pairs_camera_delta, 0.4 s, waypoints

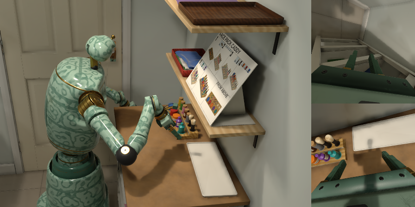R 104 136 1803, 58 64 49, 18 49 -85, 108. L -133 105 2449, 52 70 49, 84 -53 -14, 35. Base. Camera 1896, 4 -88 -48

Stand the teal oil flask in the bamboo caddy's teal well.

R: position x=+1 y=+24 z=-48 rotation rx=-0.6 ry=+2.3 rz=+2.8 | L: position x=+0 y=+0 z=+0 rotation rx=+0.1 ry=+0.0 rz=+0.0 | base forward=+0 left=+0 turn_left=+0.0
